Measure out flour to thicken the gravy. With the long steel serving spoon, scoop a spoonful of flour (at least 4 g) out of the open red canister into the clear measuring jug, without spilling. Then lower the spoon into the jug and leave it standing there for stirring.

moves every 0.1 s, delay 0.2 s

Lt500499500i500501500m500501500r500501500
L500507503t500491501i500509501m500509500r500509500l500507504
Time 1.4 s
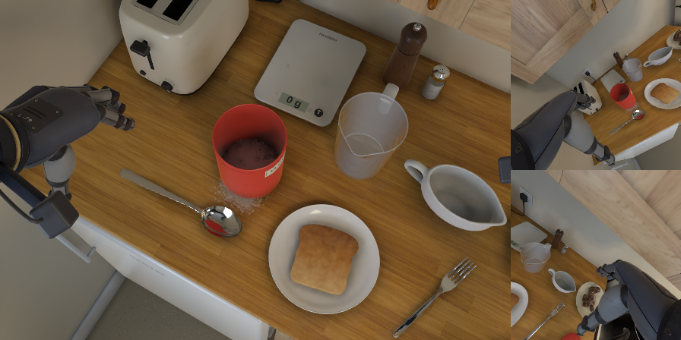C568 R583647299500600500549500587096t515488623i521606624m504606625r487607622l472604602e612626213 L456641308500600500451500413096t515512623i521394624m504394625r487393622l472396602e396643249

L500518507501500499500t500488501i500513501m500512500r500512500l500509505
R500500500 L500532513502500497500t500485501i500513501m500512500r500512500l501509504
L500543517503499496500t500487500i500512500m500512500r500512500l501510504
L500549519503499496500t500488500i500511500m500512500r500512500l500508502
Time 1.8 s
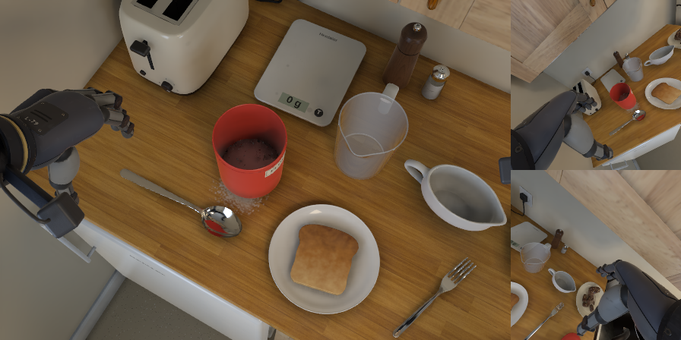C568 R583647299500600500549500587096t515488623i521606624m504606625r487607622l472604602e612626213 L456648311502600501451502413078t515499624i521408626m504406625r488405622l472405607e396651249

L500550519502499497500t500487500i500510500m500512500r500512500l500514501
L500550517502500497500t500488500i500511500m500512500r500512500l500512500e504537491
L500550516503500497500t500490500i500511500m500512500r500512500l500511500
L500551515503499497500t500500499i500502500m500501500r500506500l500505500
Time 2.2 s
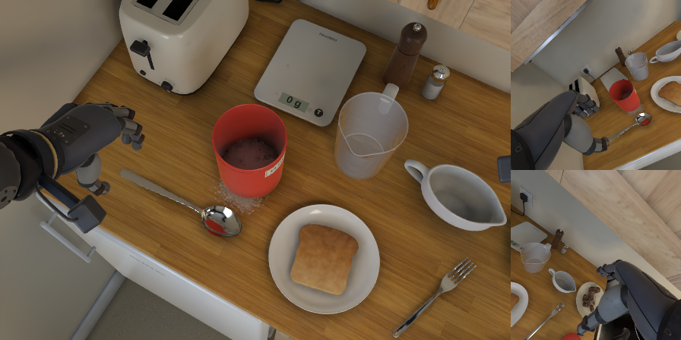C568 R583647299500600500549500587096t515488623i521606624m504606625r487607622l472604602e612626213 L456670320507600505452508413047t515483625i521422626m504421625r488421622l473421609e398669247

L500551515502499498500t500493499i500505499m500502499r500504500l500504500
L500551515502499498500t500501500i500502500m500501500
L500551515502499498500t500495499i500505499m500504499
L501551513502500498500t500499500i500501500m500503500
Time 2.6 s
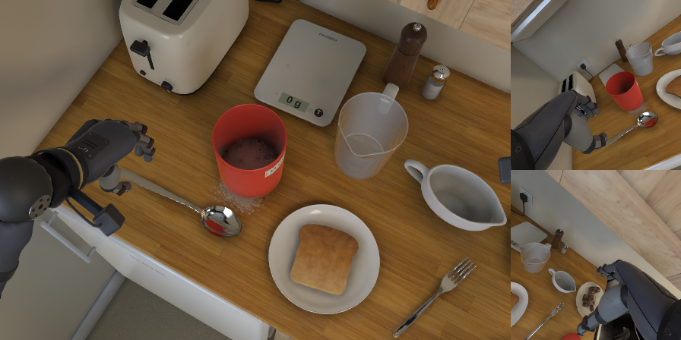C568 R583647299500600500549500587096t515488623i521606624m504606625r487607622l472604602e612626213 L456693327511599508453512412035t515477624i521429625m504426625r488428622l472427609e401683242

L501551513502500498500t500495500i500502500m500501500
L500551512502499498500t501489498i500505499m500502500
L500550512502499498500t500499500i500501500m500501500
L500549511t500505501i500497500
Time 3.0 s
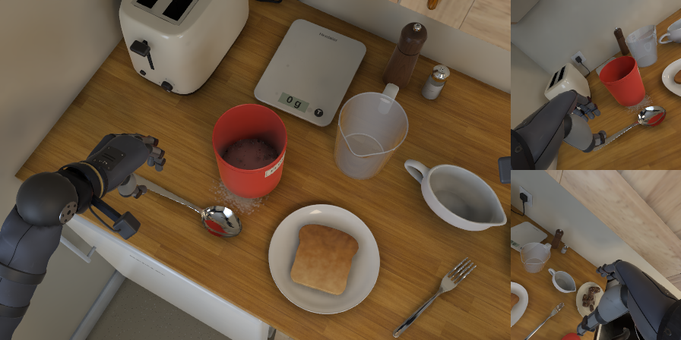C568 R583647299500600500549500587096t515488623i521606624m504606625r487607622l472604602e612626213 L456716333514598510454516413026t515472623i521432625m504429625r488429622l472427609e405693238

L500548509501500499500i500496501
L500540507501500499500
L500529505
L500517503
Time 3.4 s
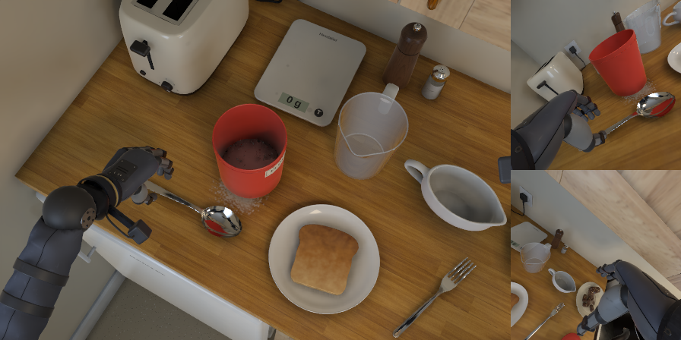C568 R583647299500600500549500587096t515488623i521606624m504606625r487607622l472604602e612626213 L456736337516598511454517413032t515476624i521430625m504430625r488429622l472427609e410700237

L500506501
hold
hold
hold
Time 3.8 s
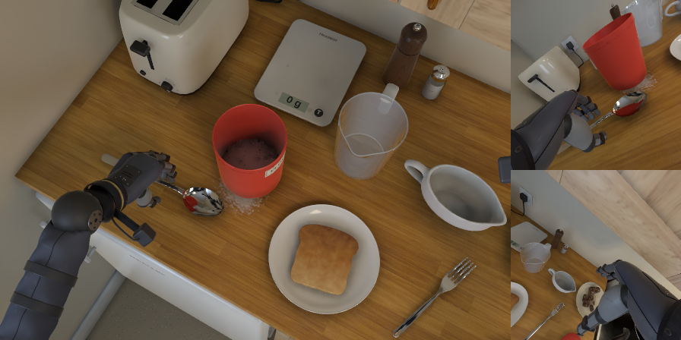C568 R583647299500600500549500587096t515488623i521606624m504606625r487607622l472604602e612626213 L456741338516598512455518413032t515477624i521430626m504430625r488429622l472427609e412702237

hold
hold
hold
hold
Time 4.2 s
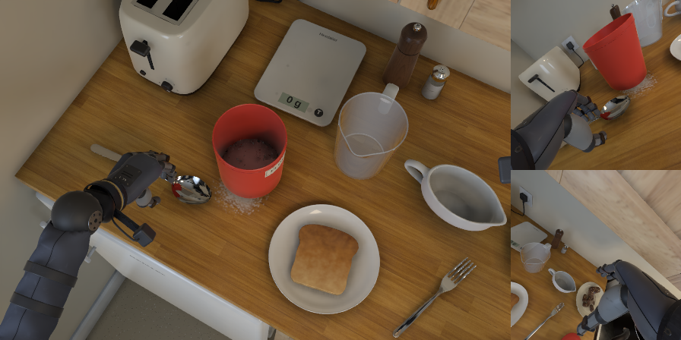C568 R583647299500600500549500587096t515488623i521606624m504606625r487607622l472604602e612626213 L456741338516598512455518413032t515477624i521430626m504430625r488429622l472427609e412702237

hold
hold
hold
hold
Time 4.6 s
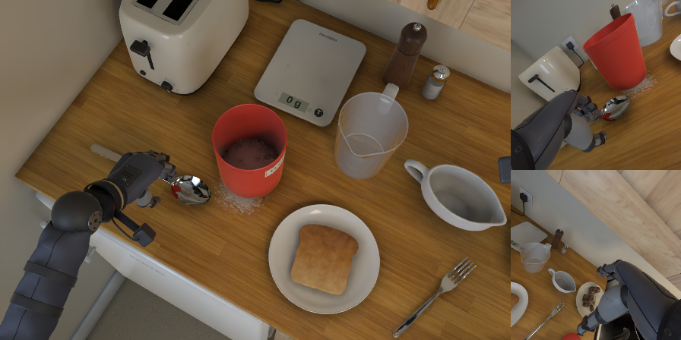C568 R583647299500600500549500587096t515488623i521606624m504606625r487607622l472604602e612626213 L456741338516598512455518413032t515477624i521430626m504430625r488429622l472427609e412702237

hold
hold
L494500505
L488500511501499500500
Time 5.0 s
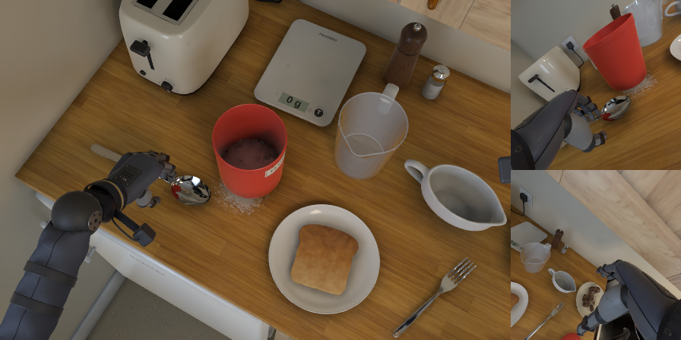C568 R583647299500600500549500587096t515488623i521606624m504606625r487607622l472604602e612626213 L456741338516598512455518413032t515477624i521430626m504430625r488429622l472427609e412702237

L482500517501498500500
L478500520500498500500
L476499522500498500500
L477499521500498500500
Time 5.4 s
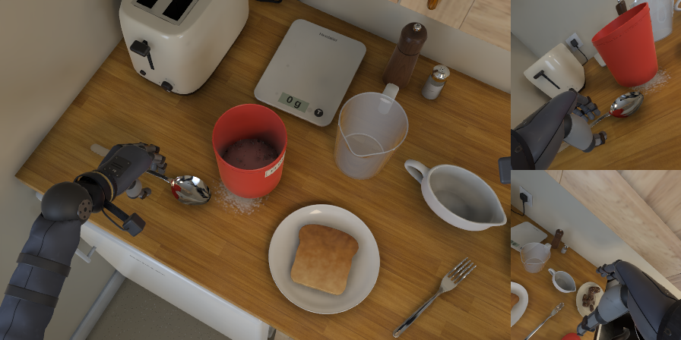C568 R583647299500600500549500587096t515488623i521606624m504606625r487607622l472604602e612626213 L449741345516598512457518412032t515477624i521430626m504430625r488429622l472427609e413700241

L482500517
L488500511
L494499505
hold
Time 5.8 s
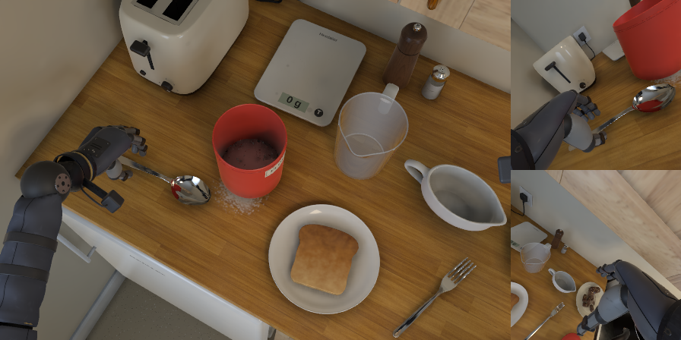C568 R583647299500600500549500587096t515488623i521606624m504606625r487607622l472604602e612626213 L441741352516598512458518411032t515477624i521430626m504430625r488429622l472427609e415697247

L500500500500499500500
hold
hold
hold
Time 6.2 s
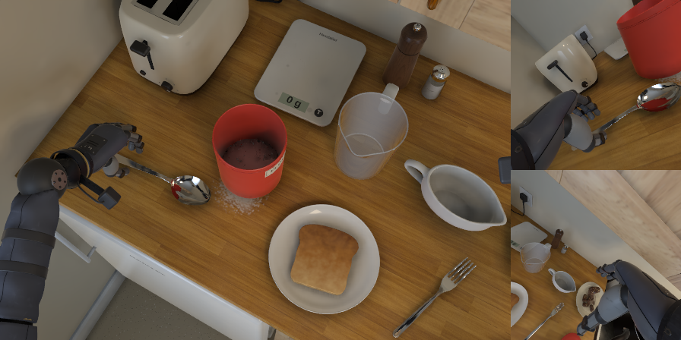C568 R583647299500600500549500587096t515488623i521606624m504606625r487607622l472604602e612626213 L441741353516598513459518411032t515477624i521430626m504430625r488429622l472427609e415697247

L500501499
L500503499
L500504500
L500504500
L500504500
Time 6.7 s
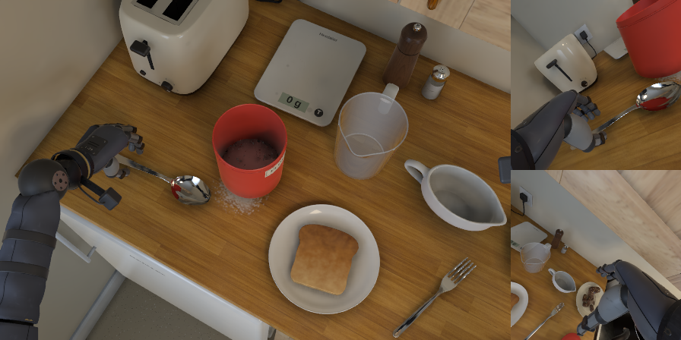C568 R583647299500600500549500587096t515488623i521606624m504606625r487607622l472604602e612626213 L440742353516598513459518411032t515477624i521430626m504430625r488429622l472427609e416698247

L500504500
L501504500
L501504500
L500505500
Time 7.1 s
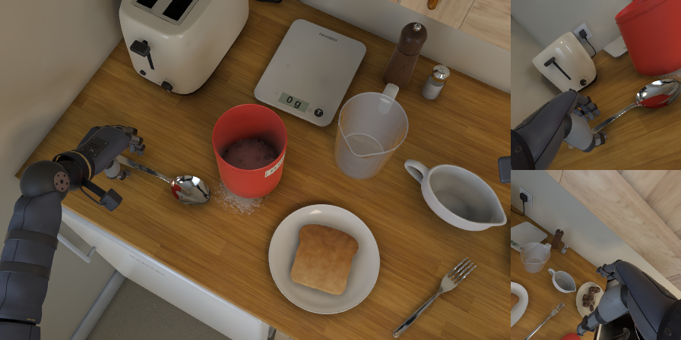C568 R583647299500600500549500587096t515488623i521606624m504606625r487607622l472604602e612626213 L441744353516598513459518411032t515477624i521430626m504430625r488429622l472427609e416698247

L500505500
L500504499
L500505499
L500506500
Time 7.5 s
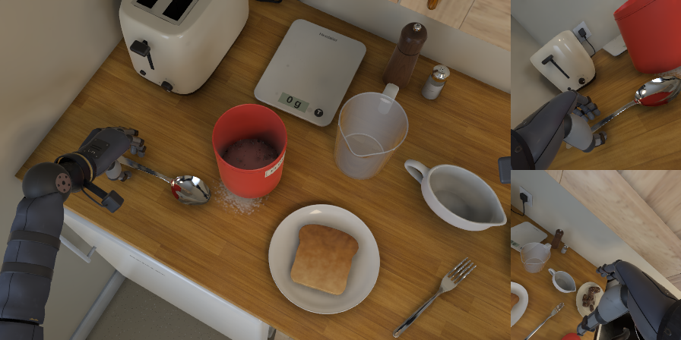C568 R583647299500600500549500587096t515488623i521606624m504606625r487607622l472604602e612626213 L440745353516598513459518411032t515477624i521430626m504430625r488429622l472427609e417699247

L500500500
Lt499501501
hold
Lt499500500
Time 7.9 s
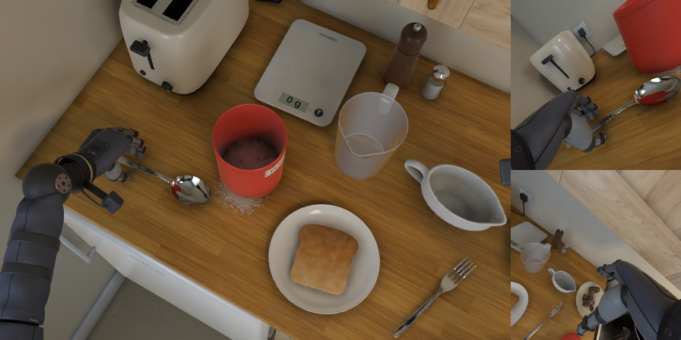C568 R583647299500600500549500587096t515488623i521606624m504606625r487607622l472604602e612626213 L440745353516598513459518411032t515477624i521430626m504430625r488429622l472427609e417699247

hold
hold
L501502501t500494500i500506500m500504501r500505500l500505500
L502503501t500495500
Lt500495500i500506500m500505500r500505500l500505500
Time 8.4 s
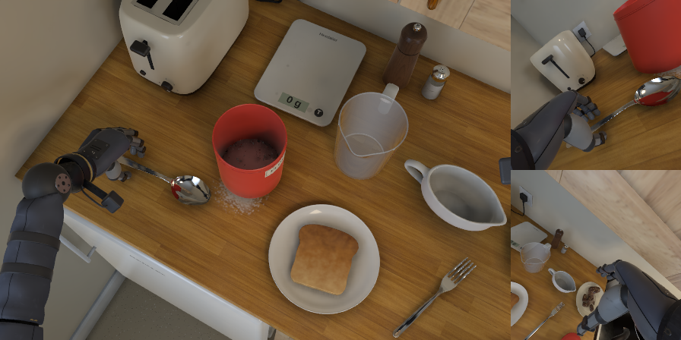C568 R583647299500600500549500587096t515488623i521606624m504606625r487607622l472604602e612626213 L440745353516598513459518411032t515477624i521430626m504430625r488429622l472427609e417699248

Lt500495500i500506500m500506500r500505500l500505500
Li500506500m500506500r500505500l500505500
Lt500495500i500506500m500505500r500505500l500505500
Lt500495500i500506500m500506500r500505500l500505500
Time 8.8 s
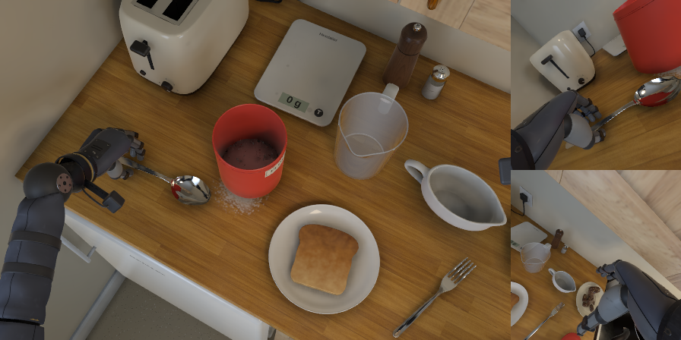C568 R583647299500600500549500587096t515488623i521606624m504606625r487607622l472604602e612626213 L441745353516598513459518411017t515470625i521438626m504437626r488436622l472435609e417699248

L500501501t500495500i500506500m500506500r500505500l500505500
Lt499500499i500501499m500506499r500505500l500505500
L500501500t500492498i500505498m500501499r500507500l501507500
L500500499t501484495i499508497m500502498
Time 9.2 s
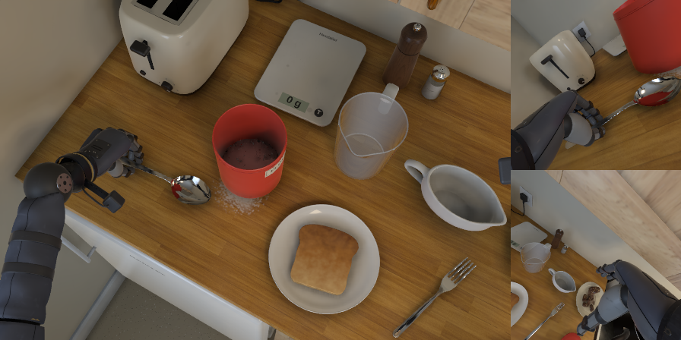C568 R583647299500600500549500587096t515488623i521606624m504606625r487607622l472604602e612626213 L441745353516598513459518411010t515468625i521443627m504443626r488443622l472441609e417699248

Lt502478492i499511496m500503497
L500499500t501482493m500505497r500503499l500501500
Lt500489496i499512495r500503499l500501500
L500498500r501504498
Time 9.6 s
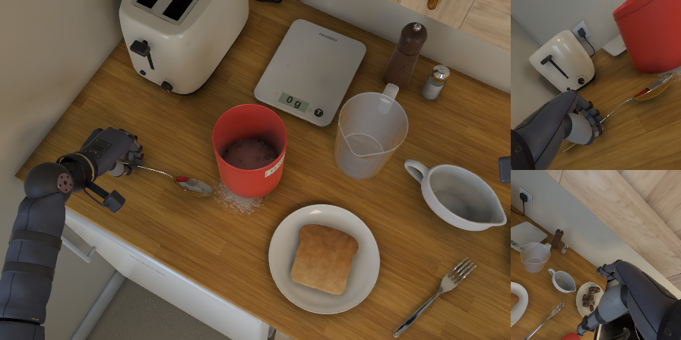C568 R583647299500600500549500587096t515488623i521606624m504606625r487607622l472604602e612626213 L441746353516598513459518411000t516458622i521445625m504446624r487448622l473447609e417699248

hold
Lt501489496m500502500
L500500500
hold
